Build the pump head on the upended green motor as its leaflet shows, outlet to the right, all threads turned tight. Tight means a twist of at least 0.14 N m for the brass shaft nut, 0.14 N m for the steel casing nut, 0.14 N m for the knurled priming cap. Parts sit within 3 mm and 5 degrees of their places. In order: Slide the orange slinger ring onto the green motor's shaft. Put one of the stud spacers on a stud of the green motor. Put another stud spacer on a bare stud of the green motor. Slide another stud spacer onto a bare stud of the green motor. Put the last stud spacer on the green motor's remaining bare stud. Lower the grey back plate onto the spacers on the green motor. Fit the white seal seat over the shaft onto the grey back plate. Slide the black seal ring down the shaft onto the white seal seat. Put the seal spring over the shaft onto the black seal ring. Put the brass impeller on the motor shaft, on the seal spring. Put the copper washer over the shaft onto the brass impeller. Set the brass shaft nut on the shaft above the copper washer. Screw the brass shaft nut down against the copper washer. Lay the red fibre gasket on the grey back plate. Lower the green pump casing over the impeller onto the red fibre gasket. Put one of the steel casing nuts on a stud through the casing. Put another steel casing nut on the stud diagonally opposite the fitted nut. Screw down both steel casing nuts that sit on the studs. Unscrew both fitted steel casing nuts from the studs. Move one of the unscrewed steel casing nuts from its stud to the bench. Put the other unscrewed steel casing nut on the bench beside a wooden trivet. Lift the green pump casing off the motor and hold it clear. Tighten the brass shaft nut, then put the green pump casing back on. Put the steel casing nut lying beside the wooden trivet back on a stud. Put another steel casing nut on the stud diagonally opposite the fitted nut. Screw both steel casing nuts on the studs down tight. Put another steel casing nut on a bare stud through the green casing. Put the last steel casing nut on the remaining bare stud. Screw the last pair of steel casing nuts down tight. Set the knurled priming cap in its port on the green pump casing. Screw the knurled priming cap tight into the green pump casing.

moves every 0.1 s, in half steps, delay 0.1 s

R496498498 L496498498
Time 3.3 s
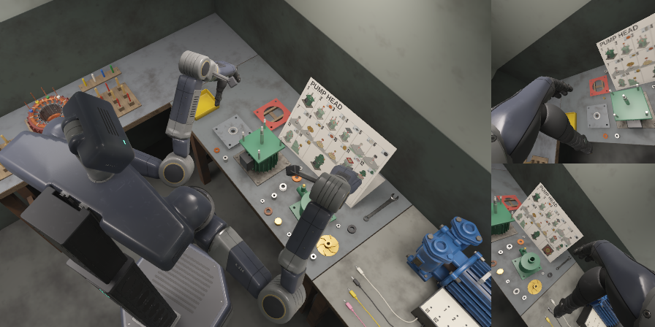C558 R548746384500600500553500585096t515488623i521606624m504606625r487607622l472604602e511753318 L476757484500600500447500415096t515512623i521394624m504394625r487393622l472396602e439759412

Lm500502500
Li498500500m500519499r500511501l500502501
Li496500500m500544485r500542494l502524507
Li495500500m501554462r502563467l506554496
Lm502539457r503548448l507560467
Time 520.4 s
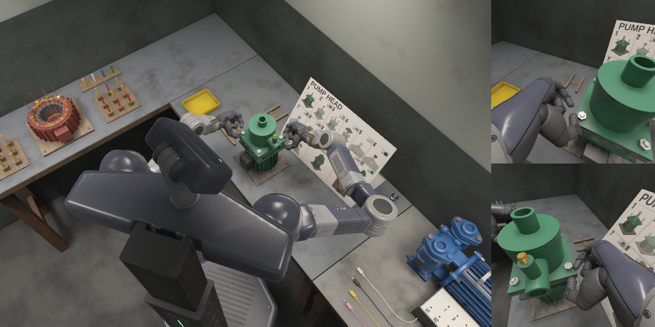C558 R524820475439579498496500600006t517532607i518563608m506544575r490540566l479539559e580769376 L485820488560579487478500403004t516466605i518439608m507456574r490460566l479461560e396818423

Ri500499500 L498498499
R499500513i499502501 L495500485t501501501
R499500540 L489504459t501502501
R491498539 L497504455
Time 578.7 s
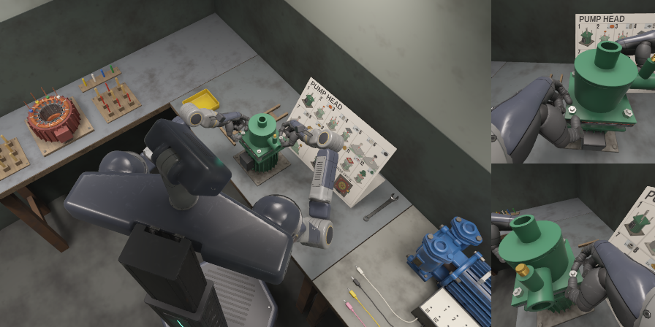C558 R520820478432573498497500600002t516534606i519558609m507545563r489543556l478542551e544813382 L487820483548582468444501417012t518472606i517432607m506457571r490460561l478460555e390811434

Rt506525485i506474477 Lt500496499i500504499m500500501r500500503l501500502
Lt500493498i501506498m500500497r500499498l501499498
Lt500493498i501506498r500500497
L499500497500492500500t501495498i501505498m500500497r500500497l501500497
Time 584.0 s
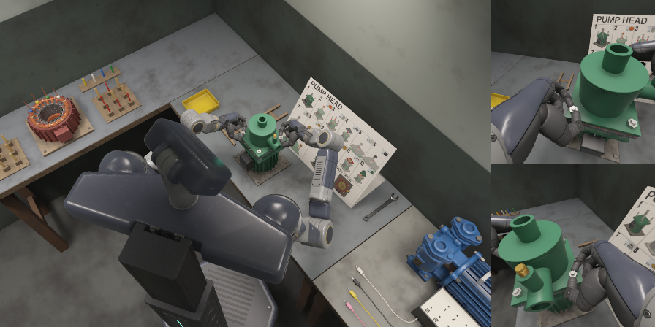C558 R520820478432573498497499600003t517533606i519558609m507545563r489543556l478542551e544813382 L487821484553582478460501408001t522464607i518441607m506455563r489457556l478458551e392814430

L504500495500504500500t499475480i505523484
L504500495500506500500
hold
L502500494497504501500
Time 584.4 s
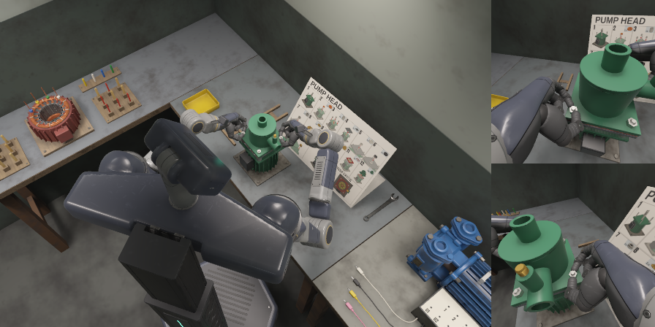C558 R520820478432573498497499600003t517533606i519558609m507545563r489543556l478542551e544813382 L487821484553582478459502409001t522464607i518440607m506455563r489457556l478458551e392814430

L502500494497504501500
L502500494498506499500
hold
hold
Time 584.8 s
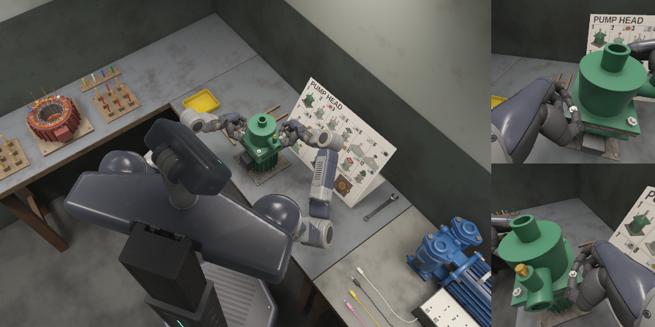C558 R520820478432573498497499600003t517533606i519558609m507545563r489543556l478542551e544813382 L487821484552582476457501410001t522464607i518440607m506455563r489457556l478458551e391814430

L504500495499504502500
L504500495499506502500
hold
hold
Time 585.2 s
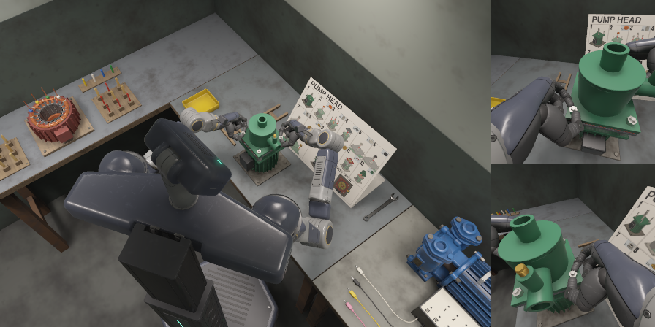C558 R520820478432573498497499600003t517533606i519558609m507545563r489543556l478542551e544813382 L487821484551582476455501411001t522464607i518440607m506455563r489457556l478458551e391813431

Lt498475479
L502500496498504499500
hold
hold
hold
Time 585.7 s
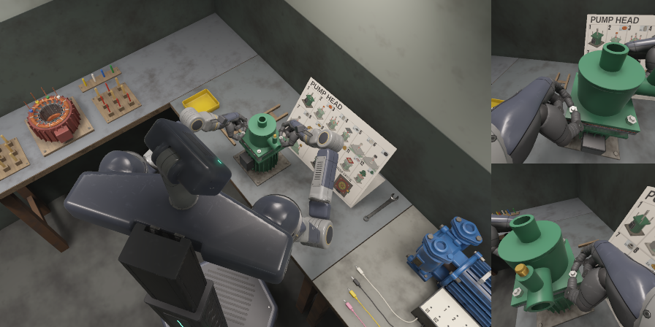C558 R520820478432573498497499600003t517533606i519558609m507545563r489543556l478542551e544813382 L487821484551582475455501411001t521464607i518440607m506455563r489457556l478458551e391813431

L502500496498504499500
hold
L502500496499504502500
L502500496499504502500
hold
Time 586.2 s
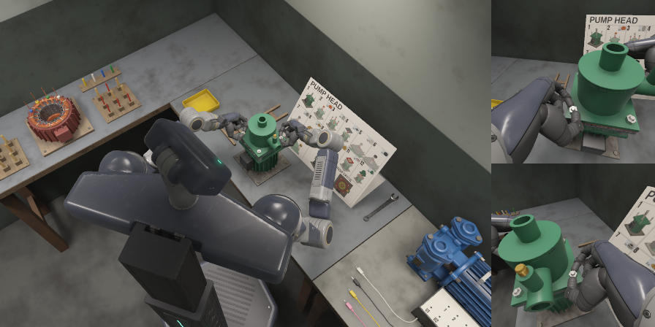C558 R520820478432573498497499600003t517533606i519558609m507545563r489543556l478542551e544813382 L487821484551582474453501411001t521464607i518440607m506455563r489457556l478458551e391813431

L502500496498504499500
hold
hold
L502500496497504501500
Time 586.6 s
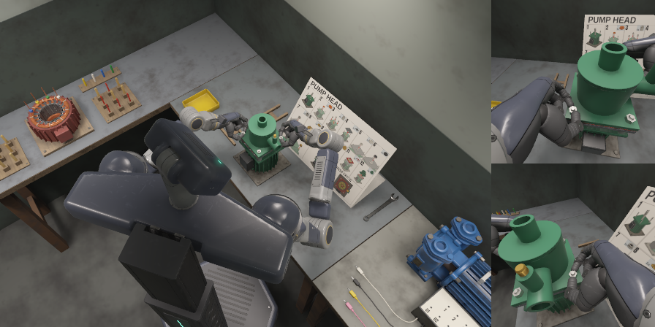C558 R520820478432573498497499600003t517533606i519558609m507545563r489543556l478542551e544813382 L487821483551582474452501412001t521464607i518440607m506455563r489457556l478458551e391813432

hold
hold
L502500496498504499500
Lt497475479
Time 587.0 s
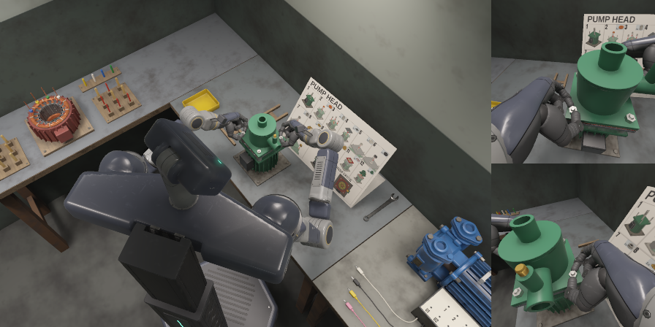C558 R520820478432573498497499600003t517533606i519558609m507545563r489543556l478542551e544813382 L487821483550582473452501413001t521464607i518440607m506455563r489457556l478458551e391813432

hold
hold
L501500498499504502500
hold
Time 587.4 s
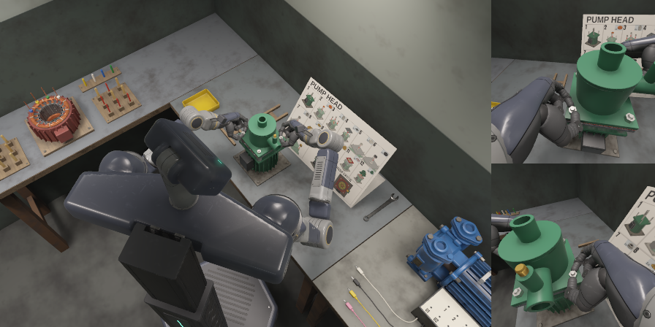C558 R520820478432573498497499600003t517533606i519558609m507545563r489543556l478542551e544813382 L487820483550582472451501413001t520464607i518440607m506455563r489457556l478458551e391813432

hold
Rt506520491i504479483 Lt499481485i504519489
Rt502507497i501492495 Lt499493495i502507497
Rt500499500i500501500 Lt500501500i500499500
Rt500497500i500502500 Lt500502500i500498500
Rt500496501i500504500 Lt500503500i499497500
